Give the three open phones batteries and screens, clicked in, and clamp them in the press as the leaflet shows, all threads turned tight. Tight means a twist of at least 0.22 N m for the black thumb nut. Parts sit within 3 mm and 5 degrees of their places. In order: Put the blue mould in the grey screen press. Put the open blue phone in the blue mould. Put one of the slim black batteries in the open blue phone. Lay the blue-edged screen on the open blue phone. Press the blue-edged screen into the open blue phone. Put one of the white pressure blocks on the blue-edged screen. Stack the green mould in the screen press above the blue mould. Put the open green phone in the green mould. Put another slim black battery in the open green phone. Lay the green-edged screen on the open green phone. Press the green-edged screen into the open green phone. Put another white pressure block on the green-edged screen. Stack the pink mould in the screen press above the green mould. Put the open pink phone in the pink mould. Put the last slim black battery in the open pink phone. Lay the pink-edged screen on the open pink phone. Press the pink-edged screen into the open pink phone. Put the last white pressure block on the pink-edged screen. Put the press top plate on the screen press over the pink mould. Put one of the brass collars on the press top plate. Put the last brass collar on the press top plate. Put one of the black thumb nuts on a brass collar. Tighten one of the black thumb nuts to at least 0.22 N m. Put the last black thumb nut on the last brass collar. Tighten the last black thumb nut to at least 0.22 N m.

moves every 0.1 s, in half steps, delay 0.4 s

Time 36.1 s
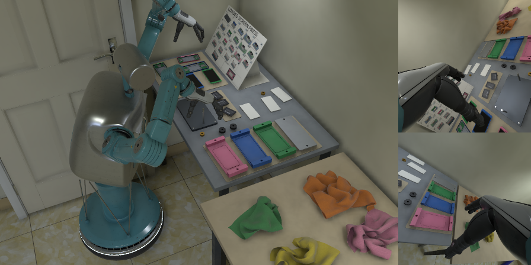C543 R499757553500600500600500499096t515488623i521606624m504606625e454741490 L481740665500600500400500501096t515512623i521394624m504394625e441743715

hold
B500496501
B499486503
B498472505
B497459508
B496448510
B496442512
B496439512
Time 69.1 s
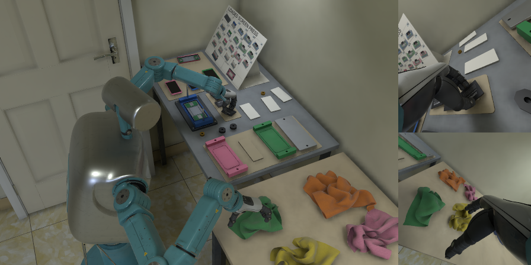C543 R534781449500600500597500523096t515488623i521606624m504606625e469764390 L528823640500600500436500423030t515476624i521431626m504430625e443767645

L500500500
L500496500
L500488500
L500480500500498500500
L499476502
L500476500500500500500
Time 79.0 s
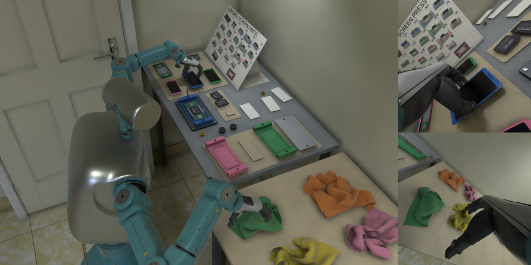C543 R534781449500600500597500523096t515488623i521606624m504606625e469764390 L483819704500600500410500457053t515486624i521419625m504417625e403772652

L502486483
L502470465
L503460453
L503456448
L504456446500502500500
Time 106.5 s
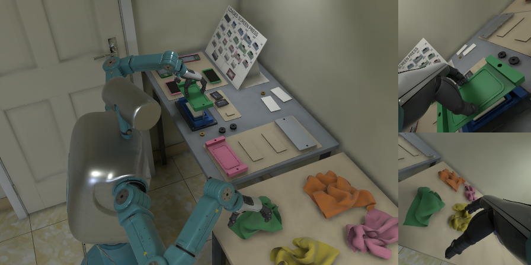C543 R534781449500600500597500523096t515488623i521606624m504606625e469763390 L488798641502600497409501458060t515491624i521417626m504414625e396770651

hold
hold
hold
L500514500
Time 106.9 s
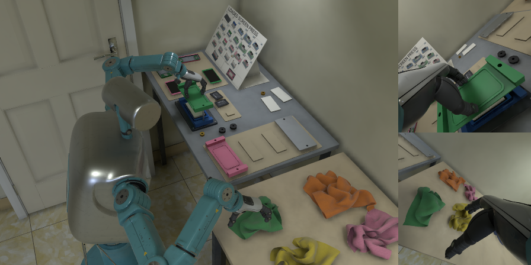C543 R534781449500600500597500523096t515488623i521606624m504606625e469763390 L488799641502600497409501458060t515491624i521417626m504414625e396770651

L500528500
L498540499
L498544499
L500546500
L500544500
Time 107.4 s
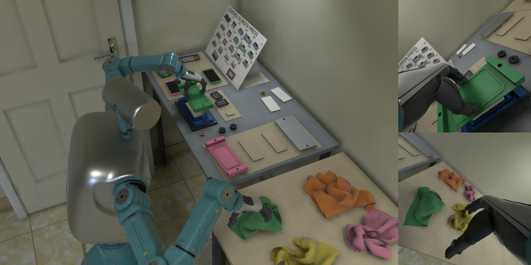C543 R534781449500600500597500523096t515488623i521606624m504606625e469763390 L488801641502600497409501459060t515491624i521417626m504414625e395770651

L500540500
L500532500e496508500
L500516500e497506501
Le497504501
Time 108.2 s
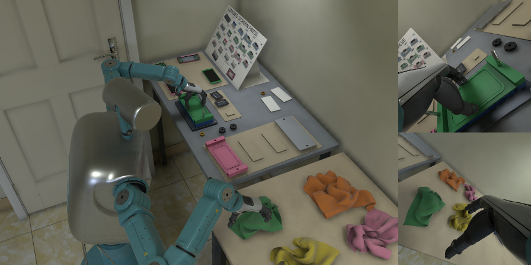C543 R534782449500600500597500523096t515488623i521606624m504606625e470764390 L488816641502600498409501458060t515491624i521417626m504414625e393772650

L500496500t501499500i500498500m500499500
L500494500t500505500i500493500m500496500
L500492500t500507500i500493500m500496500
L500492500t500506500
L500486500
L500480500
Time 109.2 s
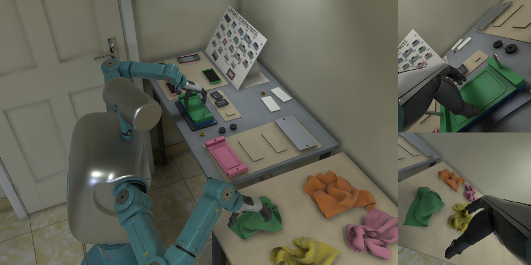C543 R534781449500600500597500523096t515488623i521606624m504606625e470764390 L488813641502600497409501458071t515496625i521410626m504410625e393772650

hold
hold
L493488514500498500500t500506500i500494500m500494500
L484472532500494500500t500512499i500488499m500488500
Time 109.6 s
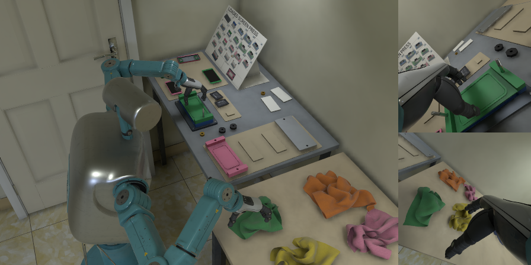C543 R534781449500600500597500523096t515488623i521606624m504606625e470764390 L488809641502600498409501458071t515497625i521410626m504410625e394772650

L474456552500490500500t500513499i500490500m500487500
L469448563502488501500i500493499
L467450566502488501500i500497499
L468460564500488500500e487506498
L469478563500488500500e487510496
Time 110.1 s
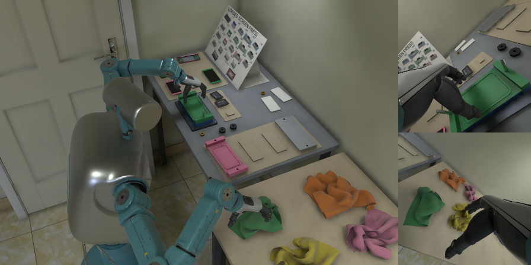C543 R534781449500600500597500523096t515488623i521606624m504606625e470764390 L485805646502600497410501456089t515505624i521401625m504401625e391771649

L469494563502488501500
L465510570501488503500
L463516578502488501500
L458522584502486501500
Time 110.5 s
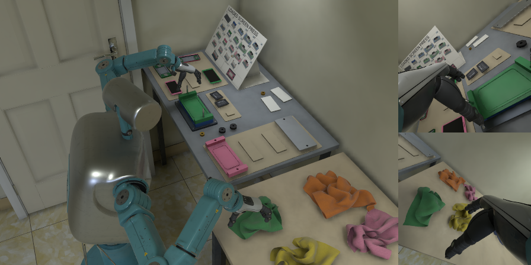C543 R534781449500600500597500523096t515488623i521606624m504606625e469764390 L479797658502600498414501449096t515511623i521396625m504395625e388772649

L455526590502484501500
L455528591502484501500e487510496
L455528591502484501500
L455528591502484501500
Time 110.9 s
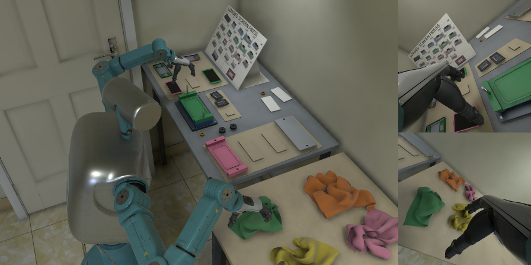C543 R534781449500600500597500523096t515488623i521606624m504606625e469764390 L471798675502600499419501441096t515511623i521396624m504395625e383773647

L455528591502484501500
L455526590502484501500
L455526590502486501500
L455528591502486501500
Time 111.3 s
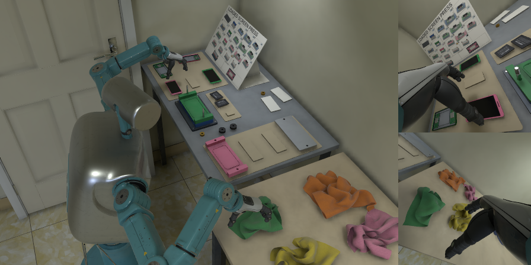C543 R534781449500600500597500523096t515488623i521606624m504606625e469763390 L463803692501600499426500433096t515511623i521396624m504395625e381774646

L457528590502484501500
L461524583502484501500
L466522573502488501500
L472516556502490501500
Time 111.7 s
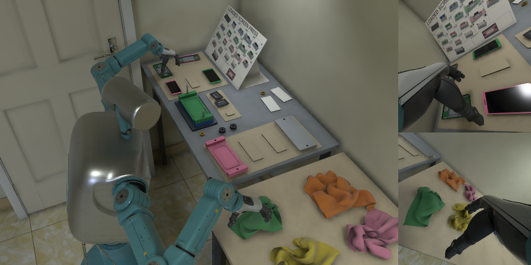C543 R534781449500600500597500523096t515488623i521606624m504606625e469763390 L453809711501600499434500425096t515511623i521396624m504395625e383773647

L482510540
L492506521502496501500
hold
hold
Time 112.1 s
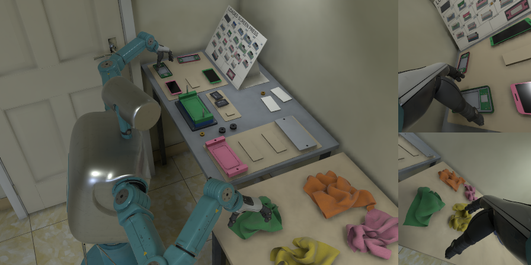C543 R534781449500600500597500523096t515488623i521606624m504606625e469763390 L444814729500600499442499419096t515511623i521396624m504395625e391772650

hold
L498512499
L495526497500498500500
L494534495500496500500
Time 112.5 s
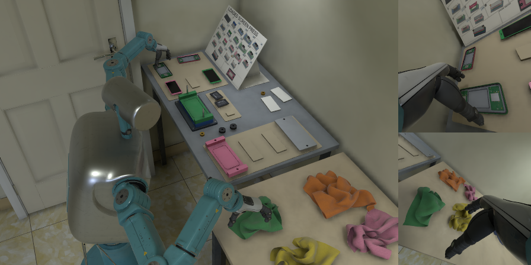C543 R534781449500600500597500523096t515488623i521606624m504606625e469763390 L441816734500600500445500417096t515511623i521396624m504395625e396771651

L494536495500494500500
L496530498
L500522500500498500500
L500512500
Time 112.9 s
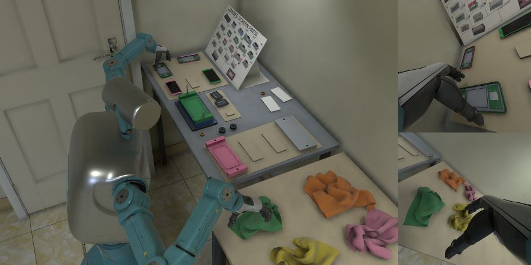C543 R534781449500600500597500523096t515488623i521606624m504606625e469763390 L441818734500600500445500416096t515511623i521396624m504395625e395772650

hold
hold
hold
Lt500491501i500509501m500506500
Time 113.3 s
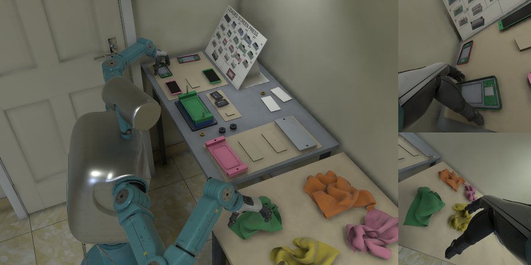C543 R534781449500600500597500523096t515488623i521606624m504606625e469763390 L440825733500600500448500415096t515511623i521396624m504395625e393772650

Lt500486501i500515501m500512500
Lt500487500i500514500m500512500
Lt500494500i500505500m500507500
Lt500499500m500501500
Lt500496501i500502501m500501501
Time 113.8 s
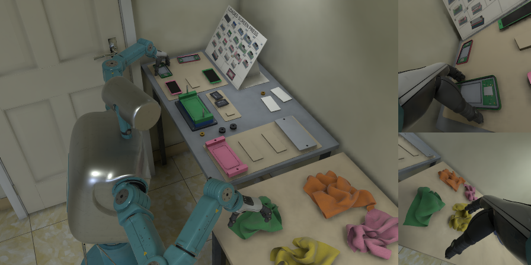C543 R534781449500600500597500523096t515488623i521606624m504606625e469763390 L440825733500600500448500415090t515506624i521402625m504398625e393772650

Lt500491501i499505500m500502500
Lt500490501i499506500m500503500
L500502500500490500500t501489500i500506500m500505500
L500502500500476500500i500506500m500506500
L500502500500466500500e494504499
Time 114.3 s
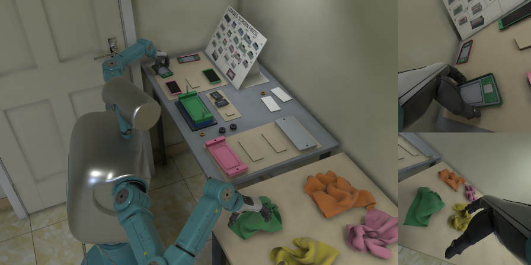C543 R534781449500600500597500523096t515488623i521606624m504606625e469763390 L440825733500600500448500415076t515499624i521411626m504404625e393772650

L500502500500462500500i500507500m500506500
L499500502500462500500t501490500
L499500502502462501500
L500500500502470501500
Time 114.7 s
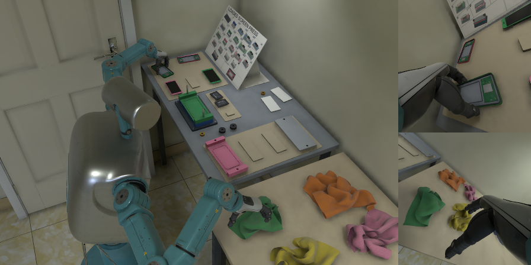C543 R534781449500600500597500523096t515488623i521606624m504606625e469763390 L440825733500600500454500411072t515496625i521413625m504405625e393772650

L502500501500484500500
hold
hold
hold
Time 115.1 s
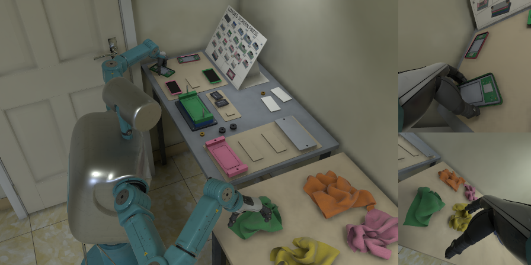C543 R534781449500600500597500523096t515488623i521606624m504606625e469764390 L440825733500600500480500402072t515496624i521413625m504406625e393773650

L501498498t501495500i500503500m500502500
L501496498t500501500i500501500m500500501
L500490500500506500500i500499500m500499500
L500484500500512500500t500502500i500498500m500498500
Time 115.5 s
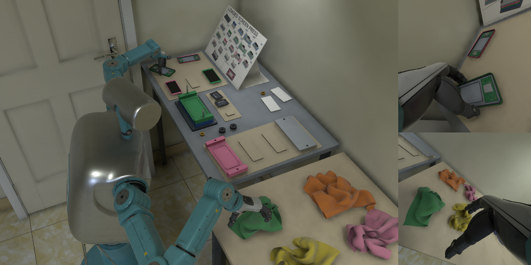C543 R534781449500600500597500523096t515488623i521606624m504606625e469764390 L440825733500600500487500401071t515496624i521414625m504406625e394772650

L500480500500522500500i500496500
L498482499500532500500i500495500m500501500
L498488499500538500500t500501500i500496500m500503500
L499490502500536500500
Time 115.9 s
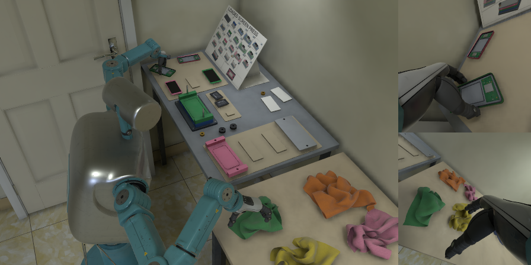C543 R534781449500600500597500523096t515488623i521606624m504606625e469764390 L440824733500600500484500401073t515497624i521413626m504405626e394772650

L502494501500524500500
hold
hold
hold
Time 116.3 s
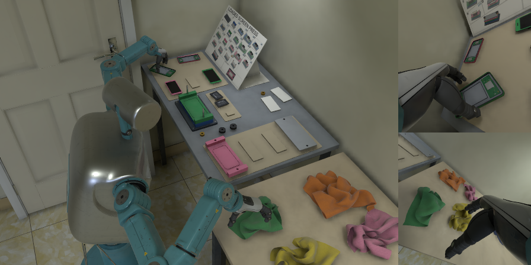C543 R534781449500600500597500523096t515488623i521606624m504606625e469764390 L440820733499600500462500408076t515499624i522408626m504406625e392772650

Lt500495500i500505500m500505500
Li500509500m500510500
Lt500495500i500504500m500505500
Lt500495500i500504500m500505500
Lt500495500
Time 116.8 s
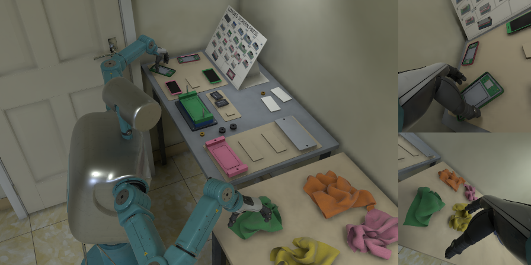C543 R534781449500600500597500523096t515488623i521606624m504606625e469764390 L440820733500600500455500411076t515499624i522408626m504407625e392772650

Lt500499500i500501500m500501500
Lt500495500i500504500m500502500
Lt500499500i500501500m500501500
L500506500500502500500t500494500i500503500m500502500
L500516500498506499500t500501500i500499500m500499500
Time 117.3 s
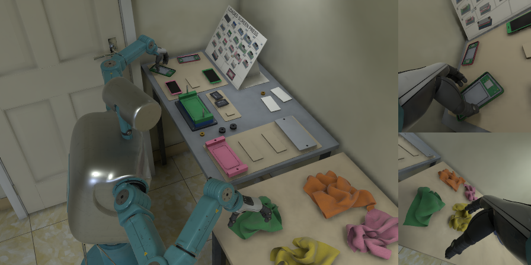C543 R534781449500600500597500523096t515488623i521606624m504606625e469764390 L440820733500600500455500411059t515490624i521417626m504417626e392772650

L500520500498506499500t500501500m500499500
L498518499500506500500
L498512499501504498500
hold
hold
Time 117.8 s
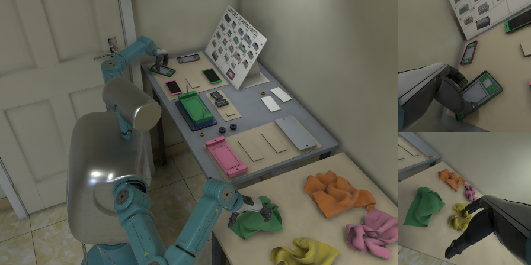C543 R534781449500600500597500523096t515488623i521606624m504606625e469764390 L440822733500600500453500412055t515488624i521418626m504417626e392772650

Lm500501500
hold
Lt500495500i500505500m500505500
hold
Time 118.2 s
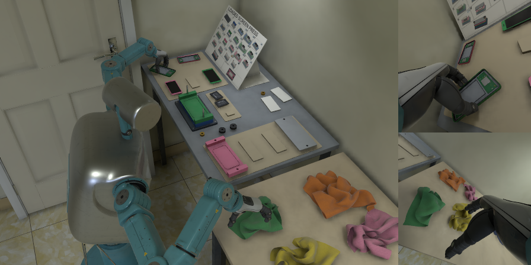C543 R534781449500600500597500523096t515488623i521606624m504606625e469764390 L440824733501600500451500413057t515489624i521417626m504417625e392773650

Li500505500m500505500
L500504500i500501500m500501500
Lt500494499i499503499m500503499
Lt501489499i499506499m500504499
L500502500
L500498500
L500492500
L500484500
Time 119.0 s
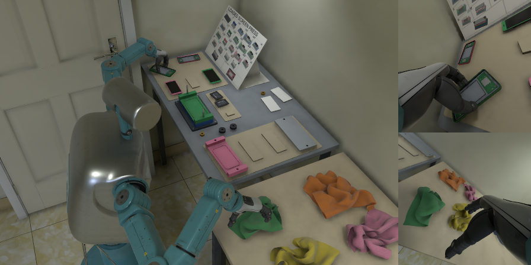C543 R534781449500600500597500523096t515488623i521606624m504606625e469764390 L440823733501600500451500413050t515485624i521421625m504418625e392773650

L500480500
L500476500
L500480500
hold
L500498500
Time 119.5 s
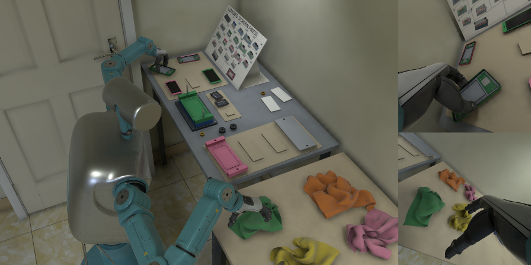C543 R534781449500600500597500523096t515488623i521606624m504606625e469764390 L440821733501600500451500413050t515485625i521421625m504418625e392772650

hold
hold
L510490480500504500500
L520480461500508500500
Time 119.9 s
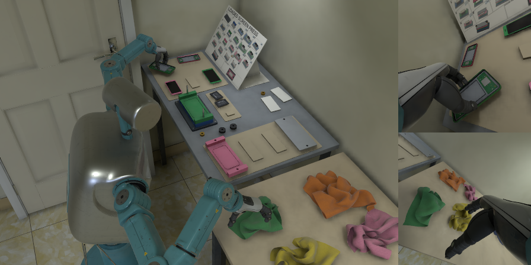C543 R534781449500600500597500523096t515488623i521606624m504606625e469764390 L440818733501600500451500413050t515485625i521421625m504418625e392772650

L526474448500510500500
L529474443500510500500
L531474442500510500500
L529472441498512499500
L529472441497512501500
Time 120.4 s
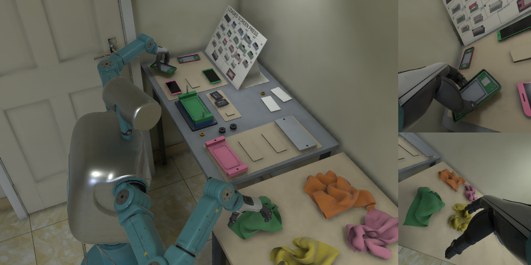C543 R534781449500600500597500523096t515488623i521606624m504606625e469764390 L443816728500600500448500415050t515485625i521421625m504418625e389772649

L529472441497512501500
L532472440498512499500e489506495
L531472442498510499500
L531470442500510500500
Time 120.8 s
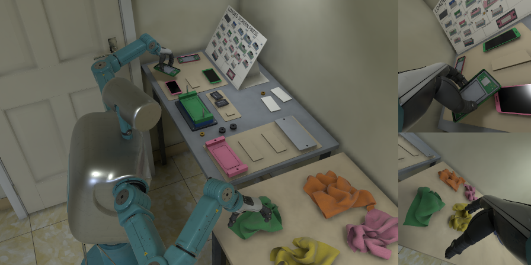C543 R534781449500600500597500523096t515488623i521606624m504606625e469764390 L449810715501600500441501419050t515485625i521421625m504418625e383771647

L531470442500512500500
L529472441498512499500
L529474441498512499500
L531472442500512500500
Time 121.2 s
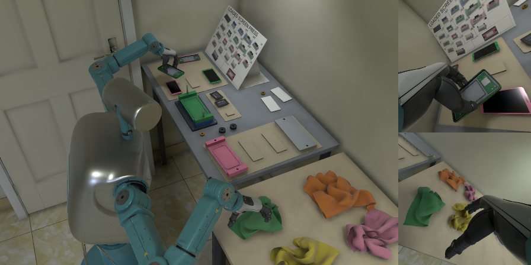C543 R534781449500600500597500523096t515488623i521606624m504606625e470764391 L456804703500600500435500424050t515485625i521421625m504418625e381772646

L531474442499512502500
L527480446497510501500
L524488452498508499500
L526494448498508499500
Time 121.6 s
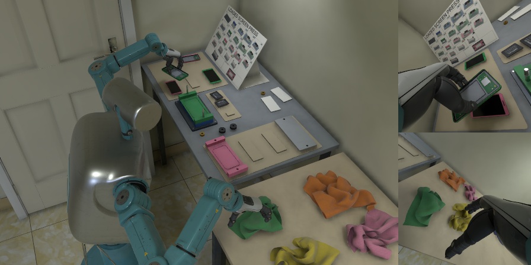C543 R534781449500600500597500523096t515488623i521606624m504606625e470764391 L462798690501600500429501430050t515485625i521421625m504418625e381771646

L531498442500510500500
L533500438500512500500
L531500437500512500500
L532500436498512499500
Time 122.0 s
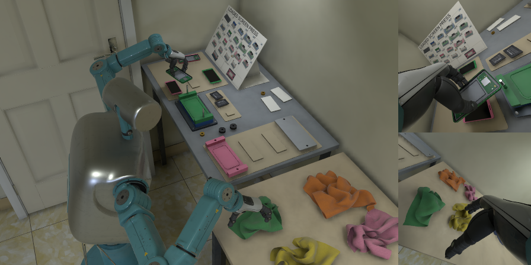C543 R534781449500600500597500523096t515488623i521606624m504606625e470764391 L469794678500600500424500435050t515485625i521421625m504418625e383770647

L534500436498512499500
L534500436500510500500
L531500437500510500500
L529500441498510499500
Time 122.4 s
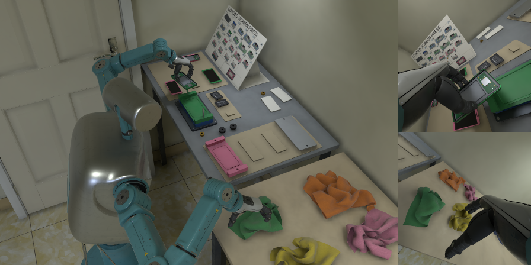C543 R534781449500600500597500523096t515488623i521606624m504606625e470764391 L475794666500600500419500441050t515485625i521421625m504418625e385770648

L526504448498510499500
L521522457500510500500
L517542466500510500500
L512558475498510499500
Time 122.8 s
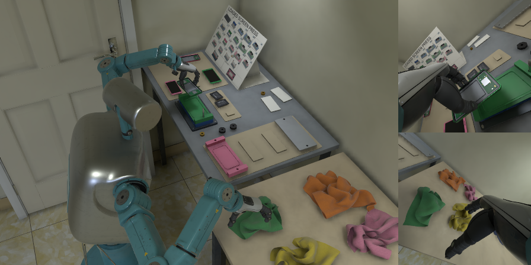C543 R534781449500600500597500523096t515488623i521606624m504606625e470764391 L481794653500600500415500448050t515485625i521421625m504418625e391770649

L509564482498510499500
L506556487500510500500
L505544489
L503524495500502500500
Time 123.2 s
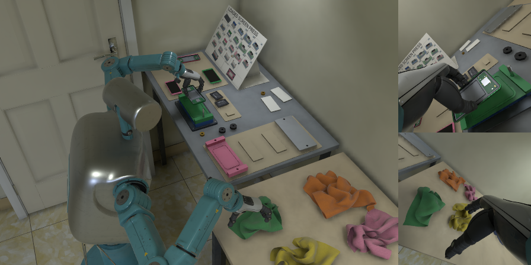C543 R534781449500600500597500523096t515488623i521606624m504606625e470764390 L486802643501600499411500455050t515485625i521421625m504418625e395770650

L501508498
hold
hold
L502506501
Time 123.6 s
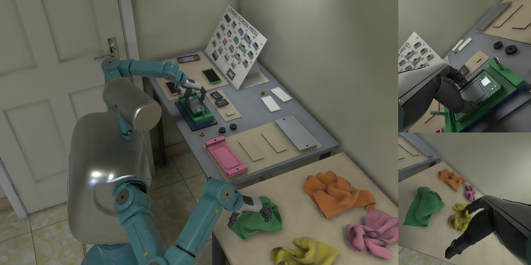C543 R534781449500600500597500523096t515488623i521606624m504606625e470764390 L487811641500600499409500459050t515485625i521421625m504419625e394770650

L502514501
L502516501
L500512500
L500508500
L500506500
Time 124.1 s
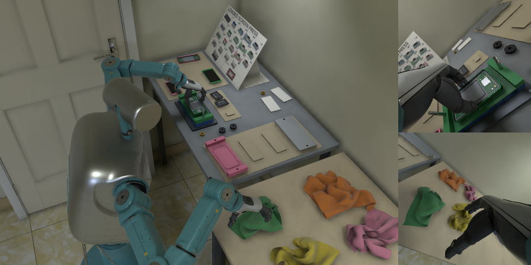C543 R534781449500600500597500523096t515488623i521606624m504606625e470764390 L487812641501600499409500459050t515485625i521421625m504418625e394770650

hold
hold
hold
L500500500t501493499i500503499m500503499
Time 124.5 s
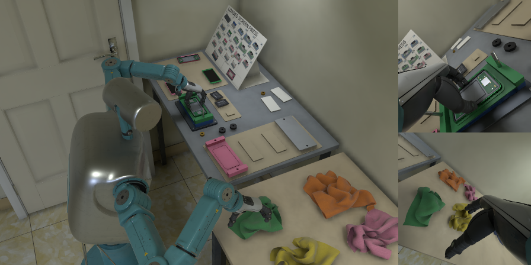C543 R534781449500600500597500523096t515488623i521606624m504606625e470764390 L488815641501600499409500459050t515485625i521421625m504418625e394770650

L500498500t500501500i500498500m500499500
L500496500t500505500i500494500m500497500
L500492500t500507500m500497500
L500490500t500505500
L500484500
L500480500
L500476500
